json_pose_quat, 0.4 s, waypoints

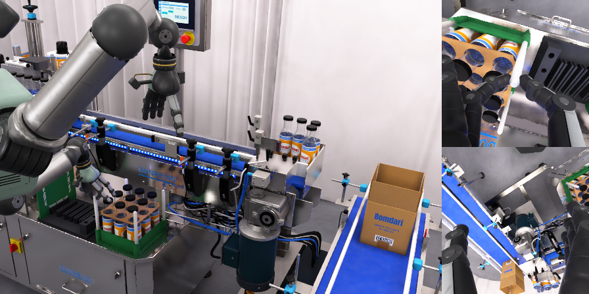R 445 -191 730, 0 1 -100, 0 100 1, 126, tips 0 -75 145, 23 74 147, 0 74 147, -23 74 147. L 423 373 222, 20 -5 -98, -58 80 -16, 7, tips 0 13 144, 23 -86 142, 0 -12 146, -23 -78 145. Base. Camera -91 -1161 1146, 55 73 -40, 81 -59 4
{"right": {"position": [0.445, -0.191, 0.730], "rotation": [0.001, 0.000, 1.000, 0.003], "gripper": 0.126, "thumb": [0.000, -0.075, 0.145], "index": [0.023, 0.074, 0.147], "middle": [0.000, 0.074, 0.147], "ring": [-0.023, 0.074, 0.147]}, "left": {"position": [0.423, 0.373, 0.222], "rotation": [0.085, -0.309, 0.945, -0.055], "gripper": 0.007, "thumb": [0.000, 0.013, 0.144], "index": [0.023, -0.086, 0.142], "middle": [0.000, -0.012, 0.146], "ring": [-0.023, -0.078, 0.145]}, "base": [0.000, 0.000, 0.000]}

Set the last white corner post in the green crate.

{"right": {"position": [0.445, -0.192, 0.730]}, "left": {"position": [0.423, 0.373, 0.207], "rotation": [0.083, -0.314, 0.944, -0.055], "gripper": 0.000, "thumb": [0.000, -0.010, 0.132], "index": [0.023, -0.089, 0.140], "middle": [0.000, 0.022, 0.126]}, "base": [-0.001, 0.000, 0.000]}
